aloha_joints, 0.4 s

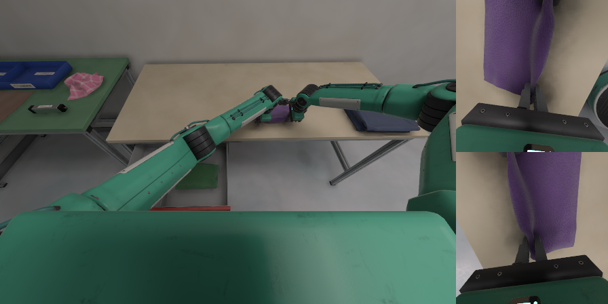R joints 90 42 -120 78 83 -46 -48, 726 -331 824, 31 1 -95, 95 2 31, 12. L joints 61 -20 -60 37 29 -77 -37, 719 -177 825, 31 -1 -95, -95 -3 -31, 8. Torso joints 653. Base. Head 0 57. Camera 125 -2 1430, 54 0 -84, 0 -100 0
[1.069, -0.344, -1.045, 0.652, 0.498, -1.351, -0.651, 0.07, 1.571, 0.726, -2.090, 1.370, 1.443, -0.804, -0.833, 0.11, 0.653, 0.000, 0.000, 0.000, 0.001, 1.000]

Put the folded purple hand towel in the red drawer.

[1.072, -0.333, -1.045, 0.684, 0.494, -1.370, -0.643, 0.04, 1.587, 0.733, -2.091, 1.390, 1.425, -0.815, -0.815, 0.05, 0.652, 0.000, 0.000, 0.000, 0.003, 0.999]
